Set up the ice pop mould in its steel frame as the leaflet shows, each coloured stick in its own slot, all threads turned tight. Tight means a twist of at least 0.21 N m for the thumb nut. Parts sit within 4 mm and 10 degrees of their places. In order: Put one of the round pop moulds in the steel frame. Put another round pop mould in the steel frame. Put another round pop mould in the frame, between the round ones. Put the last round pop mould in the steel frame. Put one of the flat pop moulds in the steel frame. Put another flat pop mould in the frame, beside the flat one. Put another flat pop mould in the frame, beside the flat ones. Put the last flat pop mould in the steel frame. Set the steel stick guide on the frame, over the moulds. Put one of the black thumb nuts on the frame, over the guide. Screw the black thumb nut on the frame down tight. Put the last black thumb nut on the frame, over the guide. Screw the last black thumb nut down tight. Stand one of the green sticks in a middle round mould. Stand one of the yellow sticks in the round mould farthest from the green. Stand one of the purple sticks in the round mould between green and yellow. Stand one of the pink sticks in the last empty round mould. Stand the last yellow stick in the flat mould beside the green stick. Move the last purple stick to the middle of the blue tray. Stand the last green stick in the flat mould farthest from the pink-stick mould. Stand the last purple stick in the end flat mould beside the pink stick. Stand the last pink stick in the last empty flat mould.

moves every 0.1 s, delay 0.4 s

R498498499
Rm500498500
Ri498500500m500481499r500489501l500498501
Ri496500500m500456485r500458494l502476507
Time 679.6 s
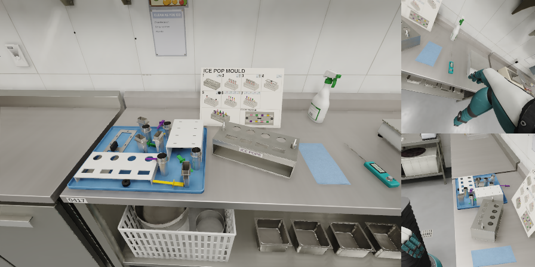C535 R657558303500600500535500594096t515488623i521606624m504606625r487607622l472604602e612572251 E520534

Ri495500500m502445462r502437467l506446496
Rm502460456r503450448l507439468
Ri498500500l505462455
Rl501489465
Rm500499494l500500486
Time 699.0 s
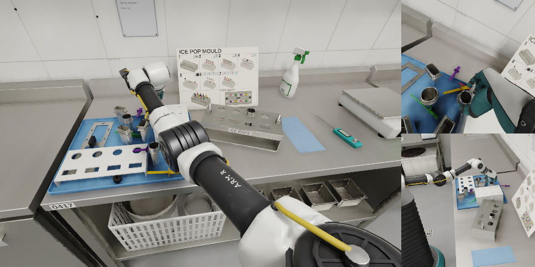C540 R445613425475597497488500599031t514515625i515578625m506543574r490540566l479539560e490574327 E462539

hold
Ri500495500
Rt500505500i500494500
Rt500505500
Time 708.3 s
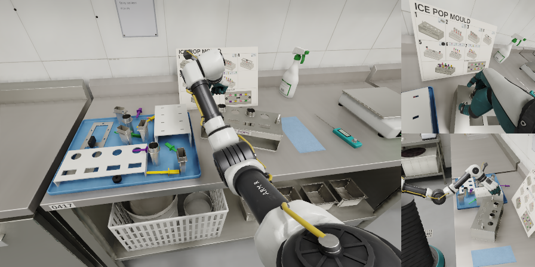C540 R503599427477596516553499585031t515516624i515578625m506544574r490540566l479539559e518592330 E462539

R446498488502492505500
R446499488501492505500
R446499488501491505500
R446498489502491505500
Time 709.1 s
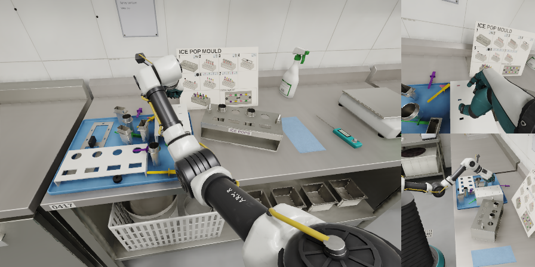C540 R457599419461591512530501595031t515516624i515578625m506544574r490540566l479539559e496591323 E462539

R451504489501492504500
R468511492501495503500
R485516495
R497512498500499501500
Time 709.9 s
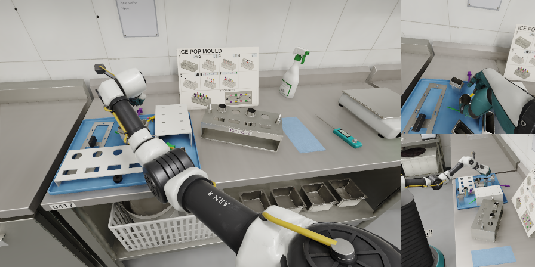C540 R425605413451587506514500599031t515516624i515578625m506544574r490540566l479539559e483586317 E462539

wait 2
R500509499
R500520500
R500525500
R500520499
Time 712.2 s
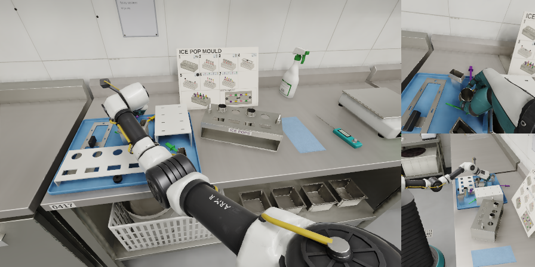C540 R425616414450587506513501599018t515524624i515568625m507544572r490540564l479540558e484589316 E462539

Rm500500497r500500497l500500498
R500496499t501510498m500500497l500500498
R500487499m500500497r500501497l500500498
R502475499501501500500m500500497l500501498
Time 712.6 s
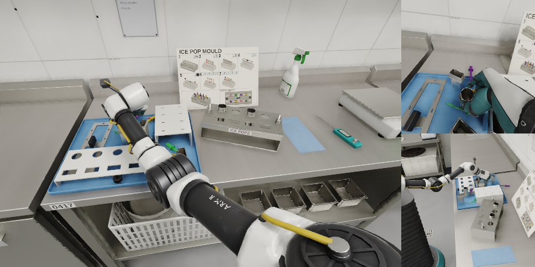C540 R425616414450587506513501599017t515524624i515568625m507544568r490540561l479541555e484589316 E462539

R508464499501502500500i502489497m500501498
R515458499500504500500t501511497m500501498r499501499
R522451500500506500500
R526449501500507500500t501512497r499502499
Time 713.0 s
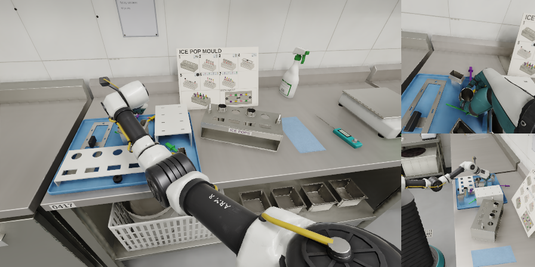C540 R426611414450587507514500599017t515524624i515568626m507544564r490541557l479541552e484588316 E462539

R530451501500508499500
R534453502500509499500
R541464502500511500500
R549477503500513500500
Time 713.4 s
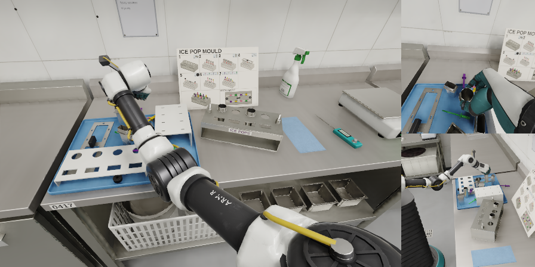C540 R434593415451586511522500598018t515524624i515568625m507545562r490542556l478542551e485585319 E462539

R554488503499514500500
R555495504499514500500
R556498504500515499500
R555498503500515499500
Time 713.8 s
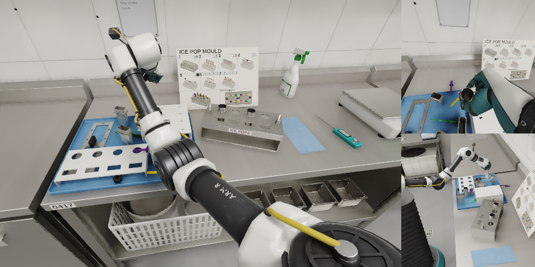C540 R451578417453586519537500593018t515524624i515568625m507545562r490543556l478542551e490584323 E462539

R555498503500515500500
R556498504500515500500
R555498504500515499500
R556497504500515499500
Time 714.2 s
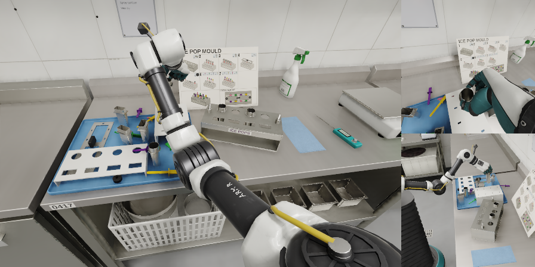C540 R474577419459587528556500583018t515524624i515568625m507545562r490543556l478542551e500588326 E462539

R556498504500515500500
R555499504500515500500
R555504503500515500500
R553510503500515499500
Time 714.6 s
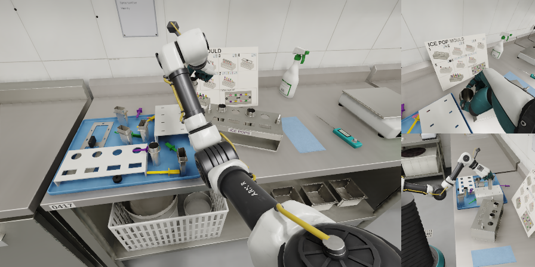C540 R498578421466587536573500569018t515524624i515568625m507545562r490543556l478542551e513591330 E462539

R550518503500514499500
R545523503500512500500
R535521502500509500500
R523514501500507500500
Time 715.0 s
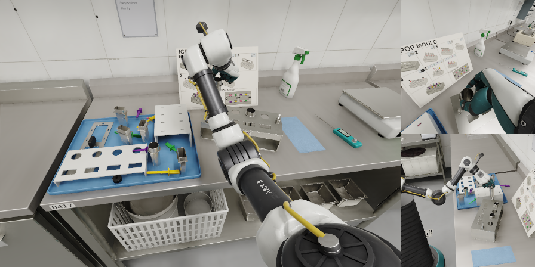C540 R522580424474587543586500551018t515524624i515568625m507545562r490543556l478542551e528592331 E462539

R511506499
hold
R500498498t502511498
hold
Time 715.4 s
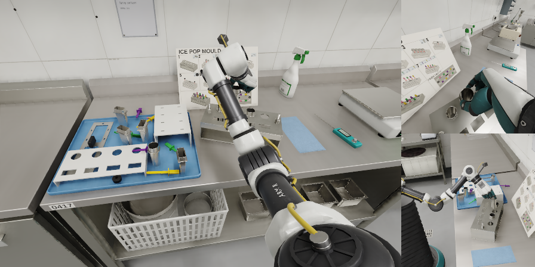C540 R537589425480587546592500539018t515524624i515568625m507545562r490543556l478542551e539595329 E462539

hold
hold
hold
R501502500498500500500
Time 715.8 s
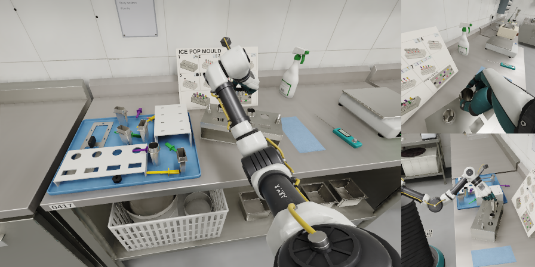C540 R538590425481587546593500538018t516524624i515568625m507545562r490543556l478542551e540595329 E462539

R501508501496500500500
R501516501497500500500
R500522500
R500525498
R500526498500500500500
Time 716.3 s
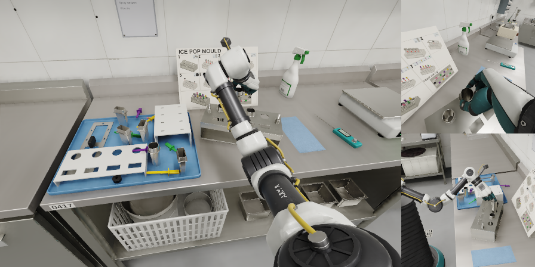C540 R539591426481588544593501538018t516524624i515568625m507545562r490543556l478542551e539594329 E462539

R500525498
R499522498
R499516498
R500511498t501509498i501492498
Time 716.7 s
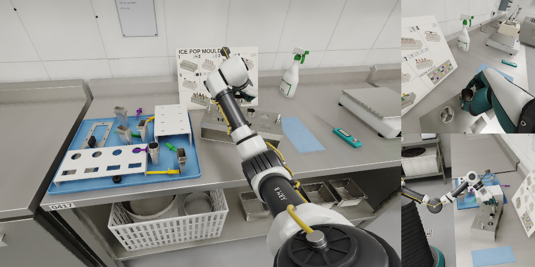C540 R539602426481589542593502538018t516524624i515568625m507545562r490543556l478542551e541599326 E462539

Rt500503500i500497500
R500500498t500499500i500501500
Rt500497500i500503500
Rt500495500i500505500
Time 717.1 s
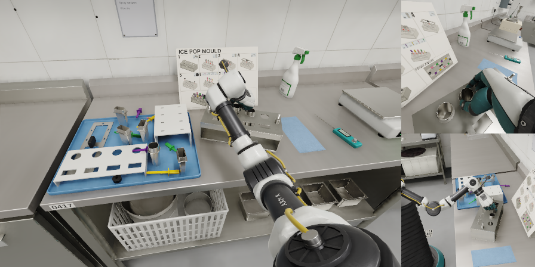C540 R539611426481589542593502538018t516524624i515568625m507545562r490543556l478542551e542602324 E462539

Rt500495500i500506500m500499505r500498504l500499502
Rt500497500i500504500m500499506r500499504l501498505
Rm499500507r500498507l500499504
Rm499500506
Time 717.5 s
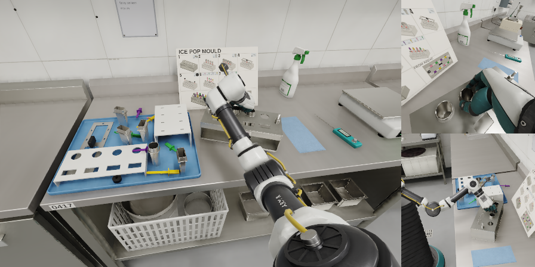C540 R539612426481589542593502538021t516522624i515571625m507545562r490543556l478542551e542602324 E462539

Rm500500505r500501503l500500502
Rt499500500m500499504r500500502
Rm500500502r500500502l500500502
Rl500500502
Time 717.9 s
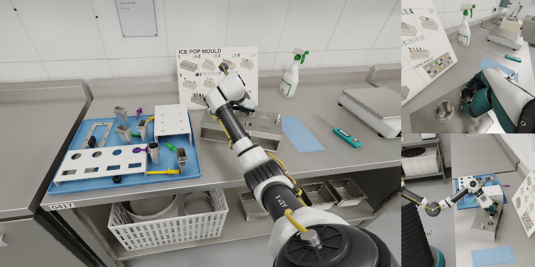C540 R539612426481589542593502538027t516518624i515575626m506544569r490541562l478540556e542602324 E462539

R500496499r500500501
R500487499
R498479497500499500500t500497500i500503500
R486480488500492500500l501499501
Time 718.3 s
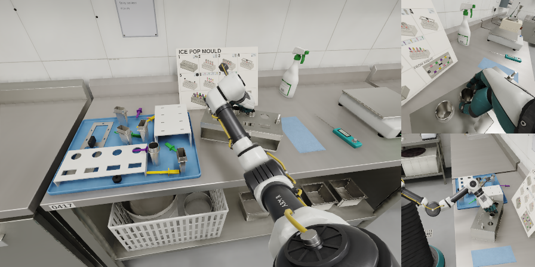C540 R539612426481589542593502538027t515518624i515576626m506544574r490541565l478540558e542602324 E462539

R472489479500484500500
R462495472500478501500
R458497469501475501500
R456498467501473501500
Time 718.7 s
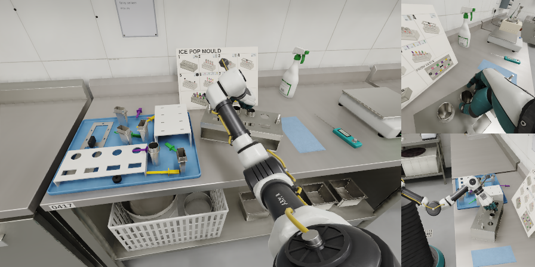C540 R537606425479589541591502542030t515516624i515578626m506544574r490541566l478540559e543601324 E462539

R455499467500473501500
R455498468500473501500
R454498468500473501500
R454499468500473501500
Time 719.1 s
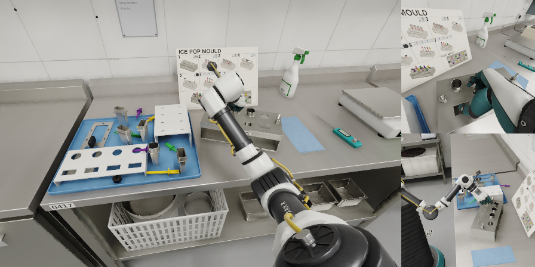C540 R519605413466588533572502570031t515515624i515579626m506544574r490541566l479539560e548607318 E462539

R453499468500473501500
R454498468501473501500
R453498468501473501500
R454498469500473501500
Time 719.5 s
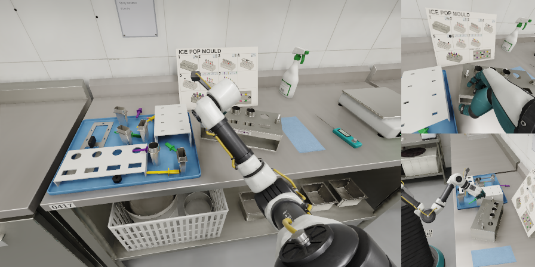C540 R500605399456588518540502591031t515515624i515579626m506544574r490541566l479539560e548612314 E462539

R453498469500473501500
R454498469500474501500
R457498470500475501500
R465498475500480501500
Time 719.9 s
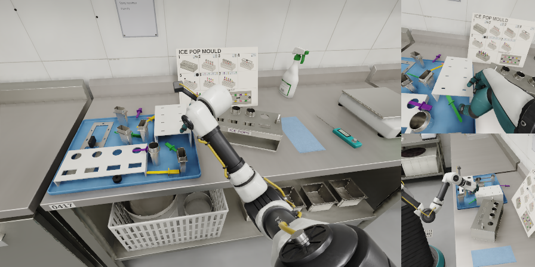C540 R481605386451587501503501600031t515515624i515579626m506544574r490541566l479539560e540616311 E462539

R476498483501486501500
R488499491
R496498496500497500500
hold
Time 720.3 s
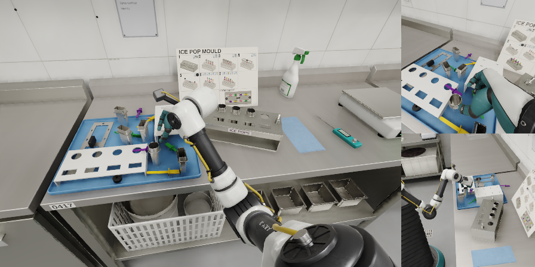C540 R463605374453587484469501595031t515515624i515579626m506544574r490541566l479539560e527619309 E462539

hold
hold
hold
hold
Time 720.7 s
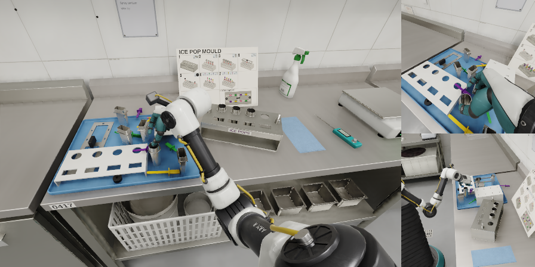C540 R460605372454587481462500592031t515515624i515579626m506544574r490541566l479539560e524619309 E462539

R500510499
R500520499
R500524499
R499521499
R499513499
hold
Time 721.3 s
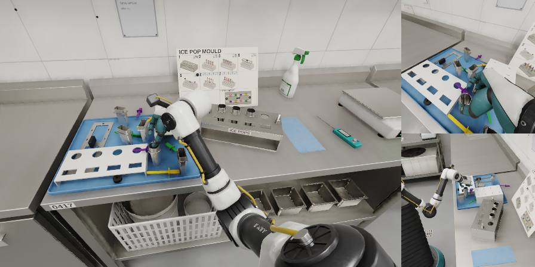C540 R460610372454587481462500592031t515515624i515579626m506544574r490541566l479539560e525620307 E462539

hold
R500498498t500506500i500495500
hold
Ri500495500
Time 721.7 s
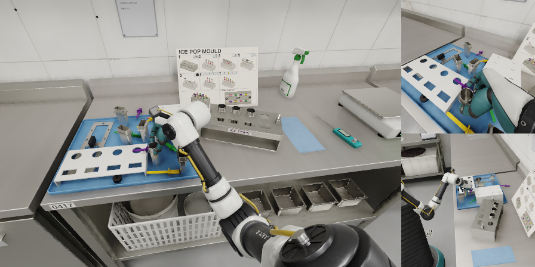C540 R460616372454587481462500592031t515515624i515579626m506544574r490541566l479539560e527622304 E462539

Rt500504500i500495500
Rt500504500i499495500
Ri499494500
Rt500504500i500494500
Rt500501500i500497500
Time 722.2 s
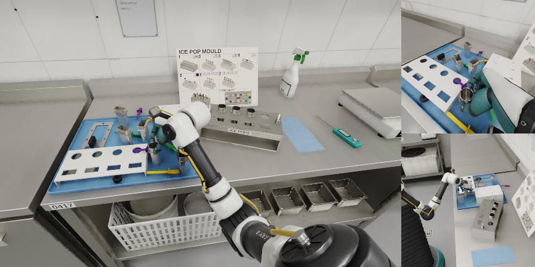C540 R460616372454587481462500593023t515521624i515573626m506544574r490541566l479539560e527622304 E462539

Rt501506499i501494499m500500499r500500499l500500499
Rt501511498i502490497m500500497r500500497l501500497
Rt501512497i502488496
Rt501514497i501487497m500500497r500500497l501501497
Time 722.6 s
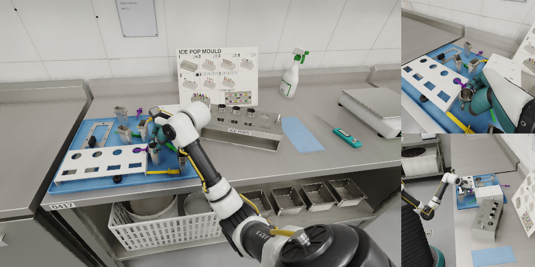C540 R460616372454587481462500592019t515523625i515569626m506544574r490541566l479539560e527622304 E462539

Ri501488497m500500497r500500497l501500497
Rt501513497m500500497l500500498
Rm500500497r500500497l500500498
R500496498
R500487499m500500497r500501497l500501498
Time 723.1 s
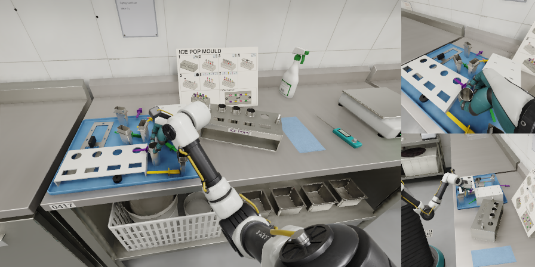C540 R460616372454587481462500593017t515524624i515568625m506544570r490540562l479540556e527622304 E462539

R500475499
R499463499m500500497r500501498l500501498
R499454498
R500447499
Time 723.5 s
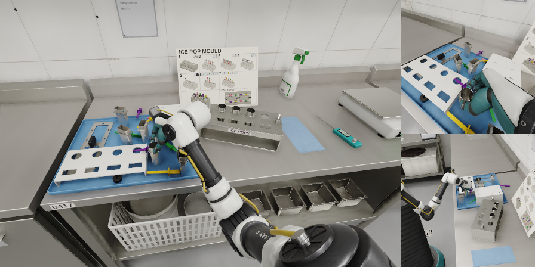C540 R460615372454587481462500593017t515524624i515568625m506544567r490540559l479540554e526622305 E462539

R501444500500501500500m500501499r500501499l500501499
R505446508498506500500
R511453517495513500500
R517470527493519500500
